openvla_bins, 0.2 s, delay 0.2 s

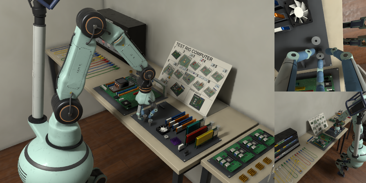R 39 122 1434, 0 85 52, -99 -6 10, 33, tips 0 -25 147, 21 12 147, -21 12 146. Base. Camera 891, 0 -85 -52

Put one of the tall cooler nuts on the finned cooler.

128 128 128 128 128 128 42 128 132 128 124 125 128 131 126 129 128 128 128
